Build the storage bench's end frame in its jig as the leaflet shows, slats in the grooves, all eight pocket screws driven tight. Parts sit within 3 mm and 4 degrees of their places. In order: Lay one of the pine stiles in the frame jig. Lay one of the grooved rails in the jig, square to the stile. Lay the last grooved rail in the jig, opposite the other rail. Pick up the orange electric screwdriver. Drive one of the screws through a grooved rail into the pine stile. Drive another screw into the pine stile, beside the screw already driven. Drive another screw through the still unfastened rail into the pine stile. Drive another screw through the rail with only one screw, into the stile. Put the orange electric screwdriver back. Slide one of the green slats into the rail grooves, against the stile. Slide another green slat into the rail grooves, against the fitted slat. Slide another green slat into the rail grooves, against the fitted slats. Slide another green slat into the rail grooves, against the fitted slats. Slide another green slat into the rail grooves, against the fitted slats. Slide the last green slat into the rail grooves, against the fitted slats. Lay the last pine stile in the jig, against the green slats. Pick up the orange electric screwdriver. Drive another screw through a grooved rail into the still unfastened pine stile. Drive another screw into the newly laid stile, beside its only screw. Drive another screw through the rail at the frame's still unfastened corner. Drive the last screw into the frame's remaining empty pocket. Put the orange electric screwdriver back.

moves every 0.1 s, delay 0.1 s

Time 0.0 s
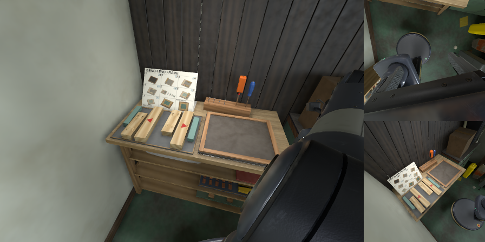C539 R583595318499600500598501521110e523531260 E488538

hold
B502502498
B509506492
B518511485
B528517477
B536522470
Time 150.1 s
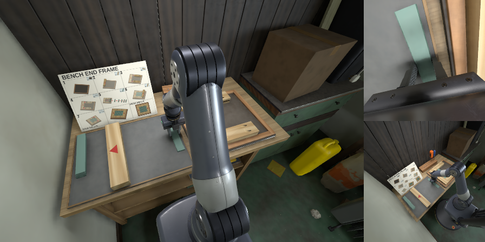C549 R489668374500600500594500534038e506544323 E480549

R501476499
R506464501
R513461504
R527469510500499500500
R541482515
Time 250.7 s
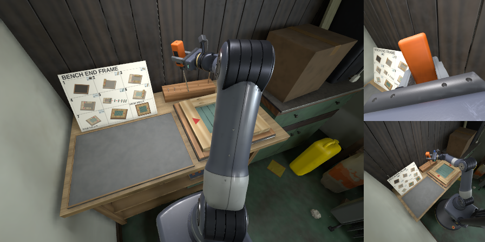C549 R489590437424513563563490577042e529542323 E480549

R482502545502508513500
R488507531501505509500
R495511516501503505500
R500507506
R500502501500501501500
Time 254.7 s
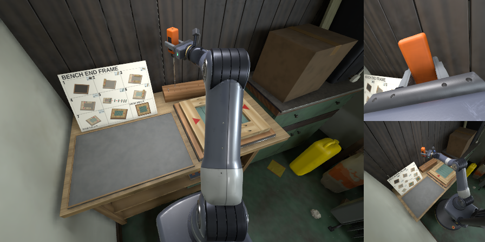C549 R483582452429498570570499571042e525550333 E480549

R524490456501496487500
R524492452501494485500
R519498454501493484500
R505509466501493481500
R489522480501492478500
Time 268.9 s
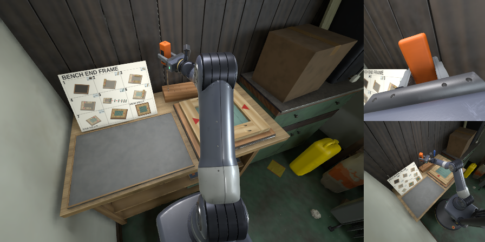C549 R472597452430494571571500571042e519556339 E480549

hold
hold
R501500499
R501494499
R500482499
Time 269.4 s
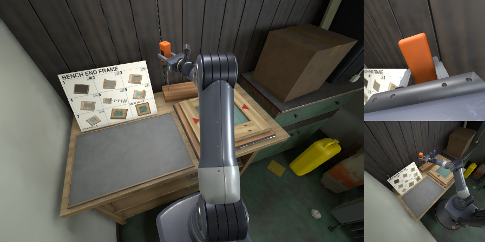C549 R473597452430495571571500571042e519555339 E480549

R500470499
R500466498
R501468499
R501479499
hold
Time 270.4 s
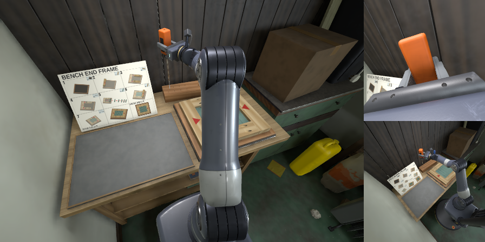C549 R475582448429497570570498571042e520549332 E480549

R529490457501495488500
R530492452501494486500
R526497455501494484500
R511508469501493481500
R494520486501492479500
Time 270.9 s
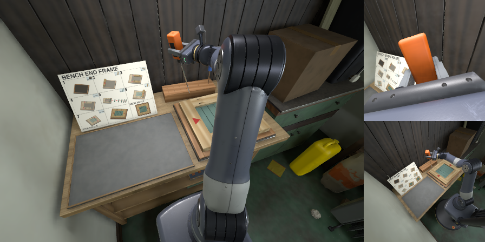C549 R488579427424515564560479577042e527537314 E480549

R484534495501491477500
R482542497501491474500
R484549497501491473500
R489553496502490473500
R495558494502490473500
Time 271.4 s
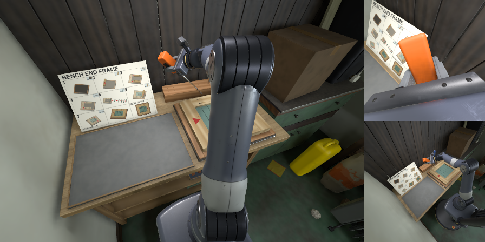C549 R480601424429549551530456584042e524538316 E480549

R501560493502491473500
R507557493501491475500
R511553493501492478500
R514544495501494483500
R515534496501496487500
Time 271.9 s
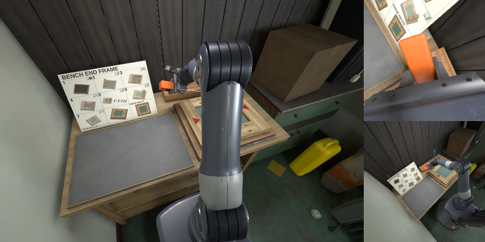C549 R482633421450576542492447585042e519543324 E480549

R516522500501498493500
R516513503500499497500
R511505502
hold
hold
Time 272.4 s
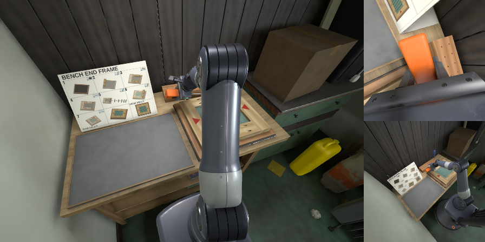C549 R489643421457580541484448584042e520546329 E480549

hold
hold
R506500501
R511503503
R515504504
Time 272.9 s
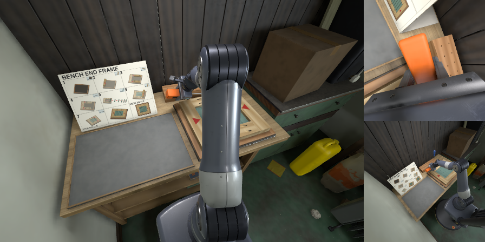C549 R491643422457580541484448584042e520547329 E480549

R517504505
R518503505
R517503505
R515503504
R514504504
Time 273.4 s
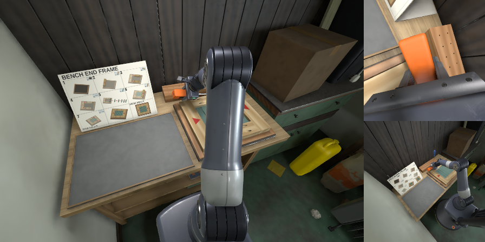C549 R499646425456580541485448584042e524549332 E480549

R513503503
R511502502
R510502502
R510503503
R509502502
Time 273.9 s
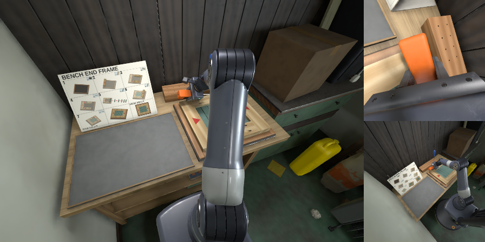C549 R505648428456580541485448584042e527551335 E480549

R510501502501500500500
R510501502
hold
R509501503
hold
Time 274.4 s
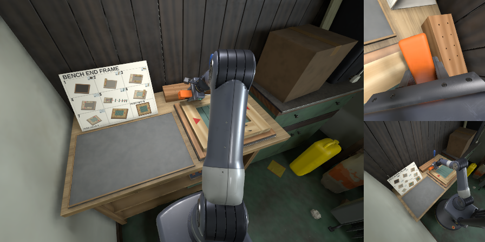C549 R506649428457580541484448584042e529552336 E480549

hold
R510500503
hold
R510501503
R510501503
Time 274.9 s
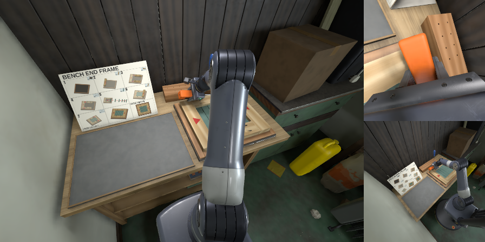C549 R507649428457580541484448584042e529552336 E480549

hold
R510500503
hold
R510501503
hold
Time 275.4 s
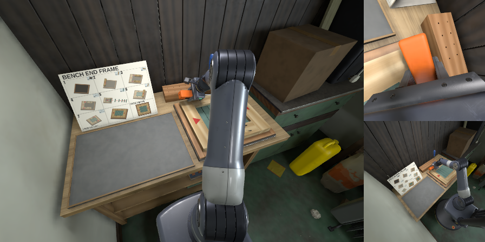C549 R507649428457580541484448584042e529552336 E480549

hold
R510500503
hold
hold
hold
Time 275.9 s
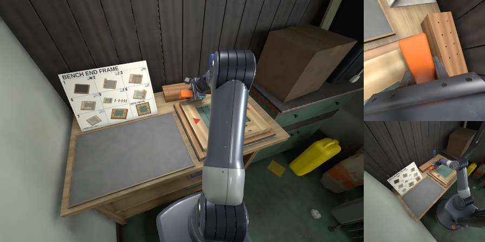C549 R507649428457580541484448584042e529553336 E480549

R509501503
hold
R509500503
hold
R509500503
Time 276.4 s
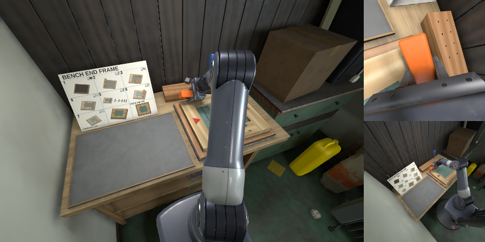C549 R508649429457580541484448584042e529553337 E480549

hold
hold
R509500502
hold
hold
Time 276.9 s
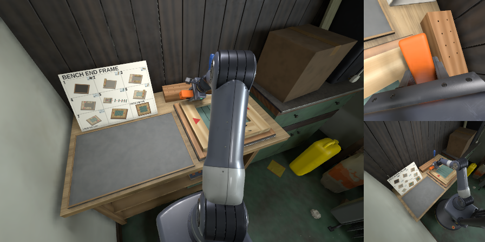C549 R508649429457580541484448584042e529553337 E480549

R508500503
R508500503
hold
R508500502
R508500502
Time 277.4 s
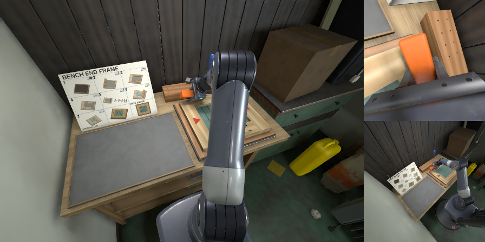C549 R509650429457580541484448584042e529553337 E480549

R508500502
hold
hold
hold
hold
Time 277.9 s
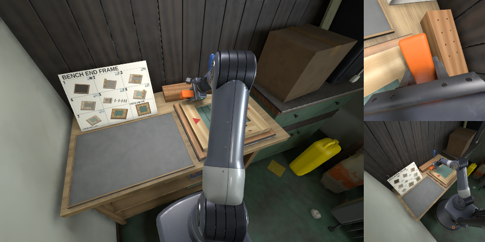C549 R509650429457580541484448584042e530553337 E480549

R508500502
hold
R508500503
R508500503
hold
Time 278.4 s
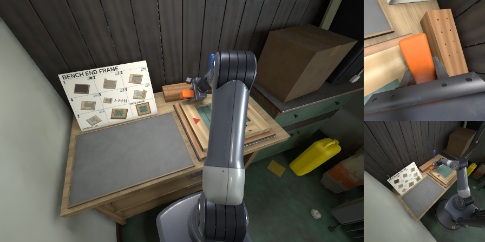C549 R509650429457580541484448584042e530553337 E480549

R509500502
hold
hold
R509501503
hold
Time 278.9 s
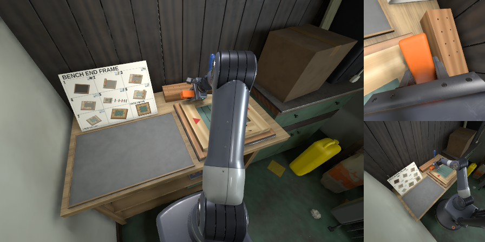C549 R510650429457580541484448584042e530553337 E480549

hold
hold
R509500502
hold
R509500503
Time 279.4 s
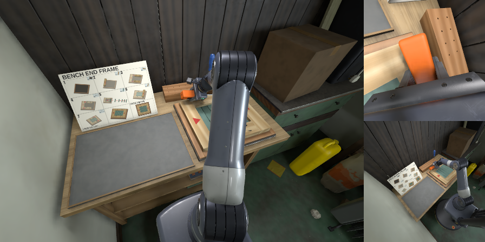C549 R510650429457580541484448584042e530554337 E480549

hold
hold
R509500503
hold
hold
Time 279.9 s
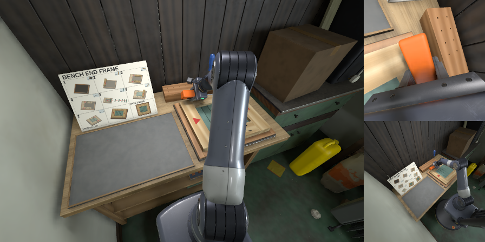C549 R510650430457580541484449584042e530554338 E480549

R509500502
R509500502
R509500503
R509500503
hold
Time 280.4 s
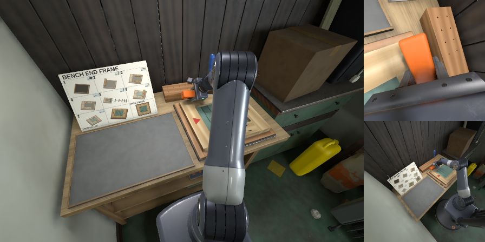C549 R511650430457580541484449584042e531554338 E480549

R509500503
hold
R510500503
hold
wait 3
R503497502
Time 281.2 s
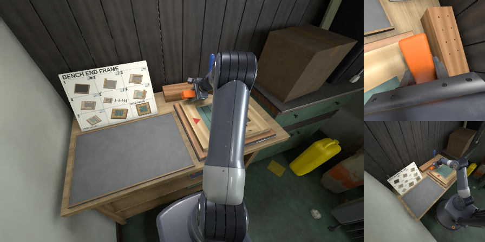C549 R511650429457581540483449585042e531554338 E480549

R495495499
R485492494
R476489490
R471486489500501501500
R471483490500501503500
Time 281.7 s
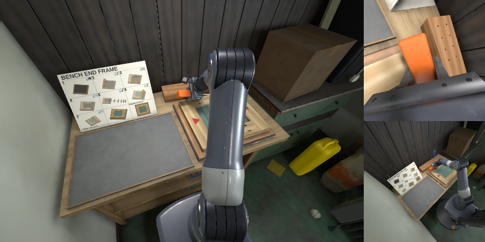C549 R503647427456580542485448584042e527551335 E480549

R481476495500502507500
R494468502500504513500
R503458507499507519500
R508450509499509522500
R513446510499510525500
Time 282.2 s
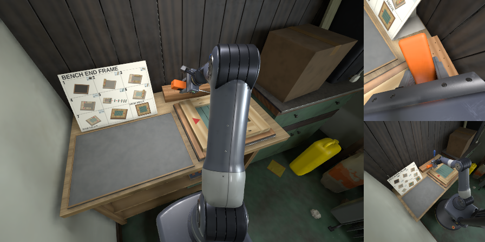C549 R497631427443569545505448585042e526547329 E480549

R518443511500510527500
R524447509500510527500
R528449508499511527500
R532455507499510527500
R535458507500511527500
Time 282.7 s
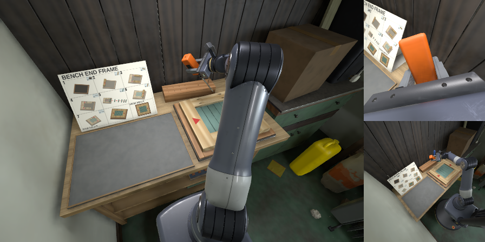C549 R509602433427536558545462581042e535544325 E480549

R532468512501512524500
R525479521501514520500
R514492538502519517500
R507501552503524514500
R502508555502525512500
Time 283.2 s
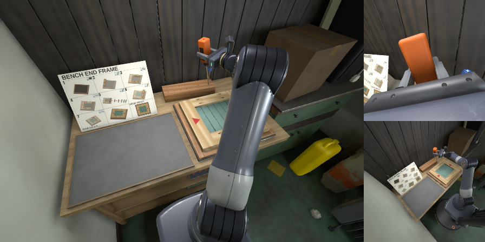C549 R522590447438506578577485562042e540547328 E480549

R501509551502524511500
R501508540502520509500
R501509529501515506500
R500512517501510504500
R499515509500506502500
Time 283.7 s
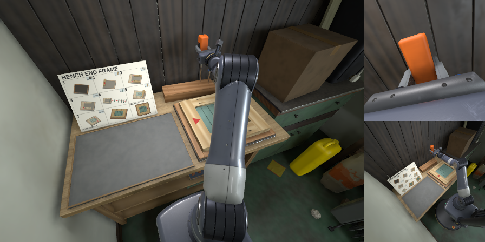C549 R524596470470496595595499530042e533557340 E480549

R499510503
R499503500
hold
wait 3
R499498498
hold
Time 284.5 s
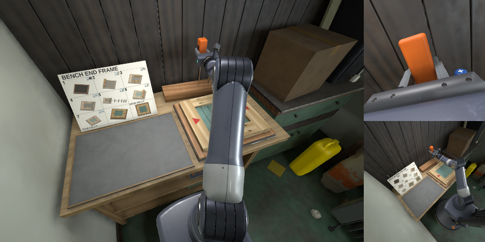C549 R523600472474496596596500526042e531560342 E480549

hold
hold
R500502499501500500500
R500505499
R500507499501501501500
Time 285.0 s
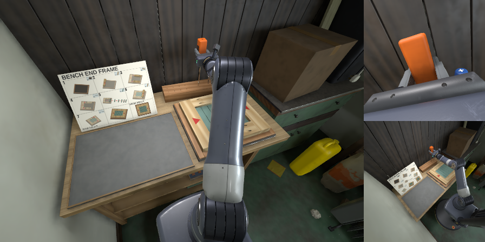C549 R523601472474495596596500527042e531560343 E480549

R500508499
R500513499
R500517499
R500525500
R501534501
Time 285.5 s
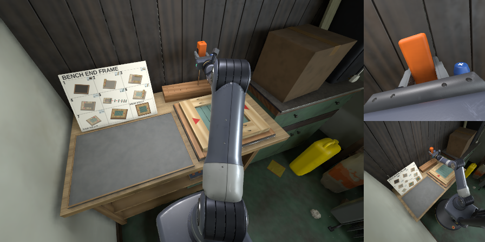C549 R523604472474493596597500526042e531563345 E480549

R500528501
R500508499
R500504499
R500500499501499500522
hold
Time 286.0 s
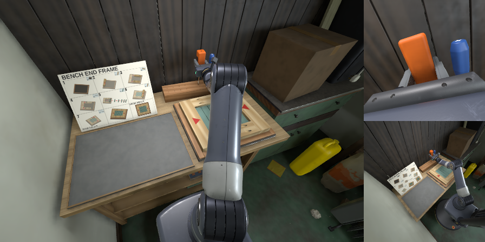C549 R523616472474495597597501526043e531568348 E480549

hold
hold
hold
hold
R504500487
R507500475
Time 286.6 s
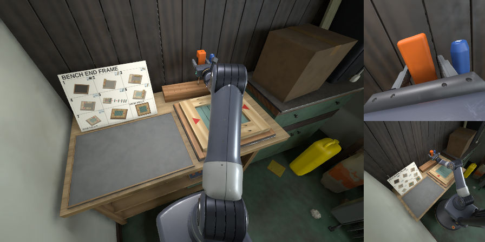C549 R523615472474494596596501526064e532568348 E480549

R509498466
R510498462
R510495460
R510492461
R509491465
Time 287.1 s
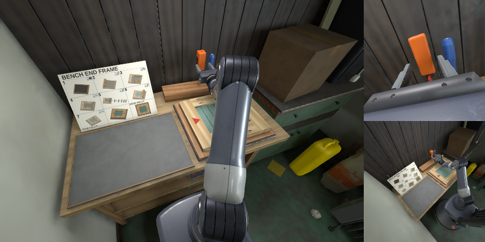C549 R528615454474494596597501526064e534558340 E480549

R507492473
R504495485500500500500
hold
hold
hold
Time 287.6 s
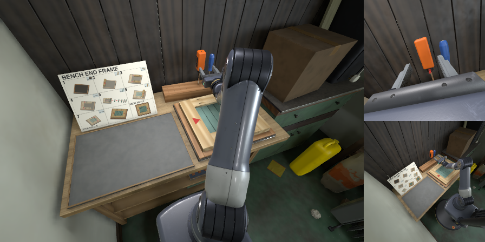C549 R531612443474494596597500526064e536551333 E480549

hold
hold
hold
hold
hold
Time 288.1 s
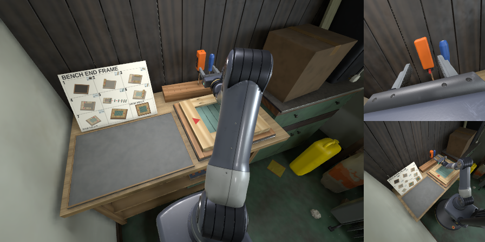C549 R531612443474494596597500526064e536551333 E480549

hold
hold
hold
hold
hold
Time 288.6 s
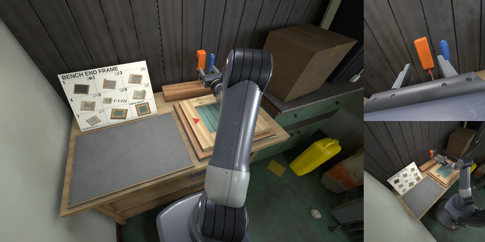C549 R531612443474494596597500526064e536551333 E480549

done
